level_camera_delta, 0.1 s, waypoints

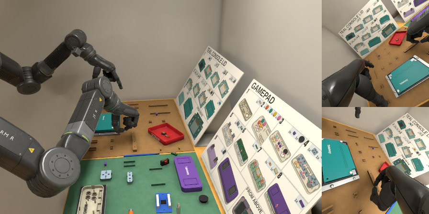R -131 500 910, 0 100 0, 72 0 70, 0, tips 17 35 107, 19 54 109, 7 45 63, -10 43 56, -22 42 51. L -229 408 1130, 0 100 0, -100 0 -7, 72, tips 15 12 123, 16 -106 123, 7 -43 75, -10 -41 66, -21 -38 59. Base. Camera 538, 0 41 91, 100 1 0

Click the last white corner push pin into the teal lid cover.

R447494531500501500500t501507497i501493496m500500500r500500500l500500500 L499500500500500500499t500500500i500499500m500500500r500500499l500500499 B500500500
